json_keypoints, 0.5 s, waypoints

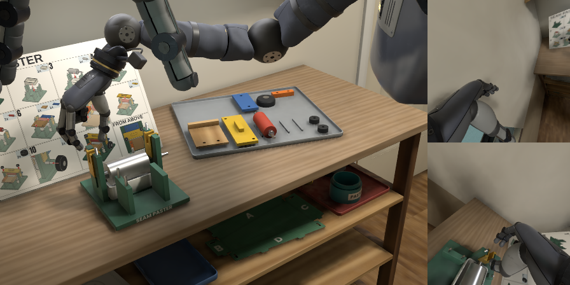R 652 -98 154, 0 3 -100, 78 63 2, 34, tips 15 22 124, 24 71 126, 6 71 125, -10 40 66, -22 39 59. L 397 464 514, 0 0 -100, -100 0 0, 96, tips 15 12 123, 21 -106 124, 4 -106 125, -13 -107 122, -28 -104 102. Base. Camera 282 738 619, 12 -87 -48, -99 -12 -4
{"right": {"points": [651.9, -101.7, 273.9, 631.2, -115.2, 153.5, 672.8, -81.5, 154.4], "thumb": [14.9, 22.3, 124.5], "index": [24.4, 70.9, 125.9], "middle": [6.2, 70.9, 125.2], "ring": [-9.8, 40.4, 65.7], "little": [-21.5, 39.1, 59.2]}, "left": {"points": [397.2, 463.9, 634.3, 339.2, 463.9, 514.3, 455.2, 463.8, 514.2], "thumb": [15.0, 12.0, 123.1], "index": [21.1, -105.7, 124.2], "middle": [4.0, -106.2, 125.3], "ring": [-12.6, -106.9, 121.5], "little": [-28.2, -104.4, 102.2]}, "base": [0.0, 0.0, 0.000]}

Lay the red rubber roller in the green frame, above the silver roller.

{"right": {"points": [565.5, -256.4, 260.4, 538.3, -271.9, 140.0, 593.5, -236.6, 140.8], "thumb": [14.9, 16.3, 124.5], "index": [23.4, 76.9, 124.9], "middle": [6.2, 76.9, 125.2], "ring": [-9.8, 40.4, 65.2], "little": [-21.2, 38.7, 59.4]}, "left": {"points": [397.0, 463.7, 634.4, 339.0, 463.7, 514.4, 455.0, 463.7, 514.4]}, "base": [-0.2, 0.0, 0.000]}
